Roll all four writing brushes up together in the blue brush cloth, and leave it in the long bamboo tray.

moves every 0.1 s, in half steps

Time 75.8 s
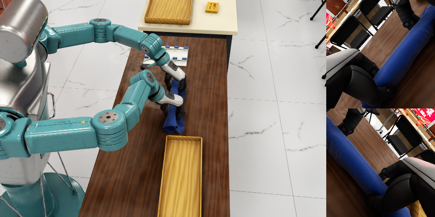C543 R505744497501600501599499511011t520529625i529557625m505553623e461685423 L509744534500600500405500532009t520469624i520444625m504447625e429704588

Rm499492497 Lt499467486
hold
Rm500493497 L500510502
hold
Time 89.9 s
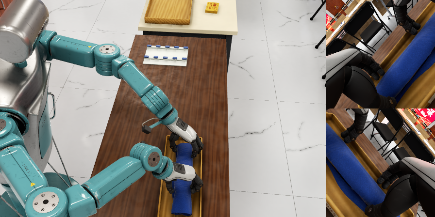C543 R512738411500600500599500515050t515515625i521580625m504579625e433685359 L515738449500600500405500530051t515486624i521421625m504420625e447689515

R494444501 L494446501
R484442500 L485442502
R470442503 L470442503e506462524
R450440504 L450440504
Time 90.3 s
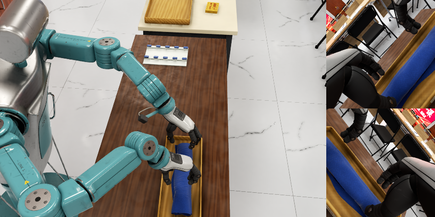C543 R508726412501600500599500515050t515515625i521580625m504579625e430680357 L511726449500600500405500530051t515486624i521421625m504420625e448683518

R433438506 L433436506e505452545
R427440505 L426438507e502444542
R431446506 L431444506e498448533
R445458505 L445458505e497462522
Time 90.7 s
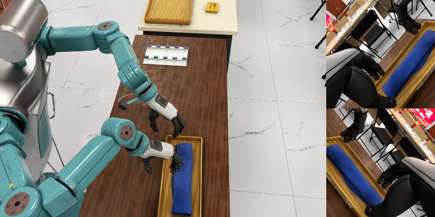C543 R494713413501600500599499515050t515515625i521580625m504579625e423677353 L497713450501600500405501530051t515486624i521421625m504420625e449673527

R464470503 L464472503e497476512
R484486500 L483486502e499490504
L494496499
hold
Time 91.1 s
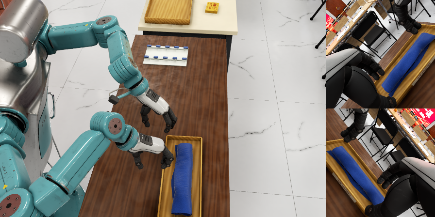C543 R489709413500600500599500515050t515515625i521580625m504579625e421676352 L492709451500600500405500530051t515486624i521421625m504420625e448670529

hold
hold
hold
hold
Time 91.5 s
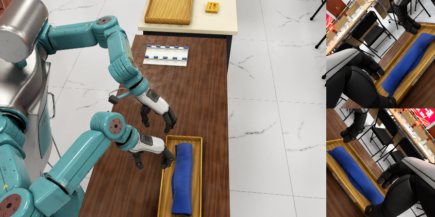C543 R489709413500600500599500515050t515515625i521580625m504579625e421676352 L492709451500600500405500530051t515486624i521421625m504420625e448670528

hold
hold
hold
hold
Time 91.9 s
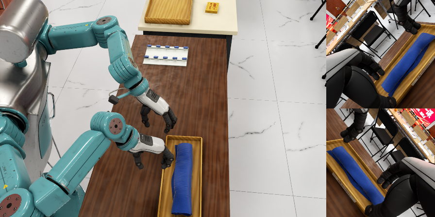C543 R489709413500600500599500515050t515515625i521580625m504579625e421676352 L492709451500600500405500530051t515486624i521421625m504420625e448670528

done
